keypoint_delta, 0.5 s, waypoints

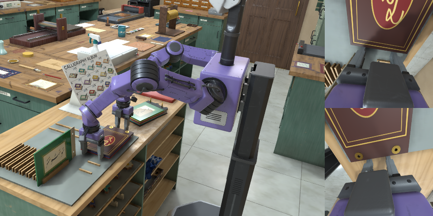R -140 784 1351, -2 100 -4, -92 0 38, 39. L -239 783 1112, 1 100 4, 93 0 -38, 71. Base. Camera 1614, 4 44 90, 100 -8 0

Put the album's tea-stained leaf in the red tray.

R513456523493500498502499497 L501458506497499503507500503 B500500500
